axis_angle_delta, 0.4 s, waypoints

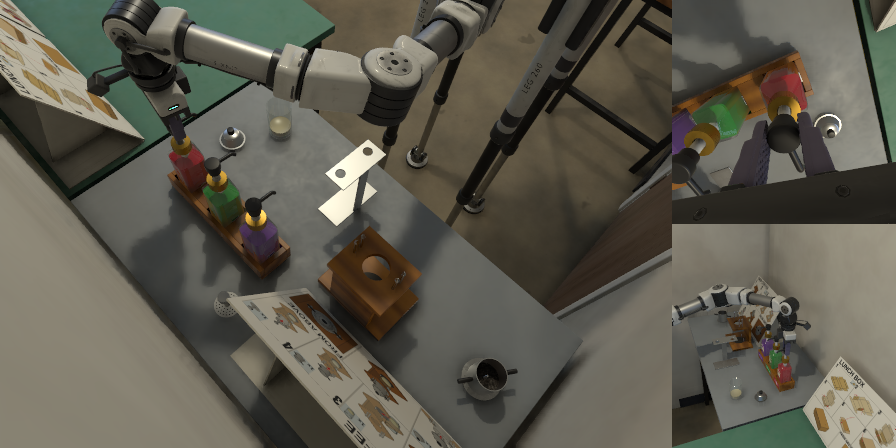R 801 -221 210, 1 1 -100, -19 -98 -1, 26. Base. Camera 1008 329 899, -36 -27 -89, -69 72 6

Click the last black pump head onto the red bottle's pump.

position: 0.0 0.0 -1.6; rotation: 0.26 0.96 0.06 0.2; gripper: 0.0
base: 0.0 0.0 0.0
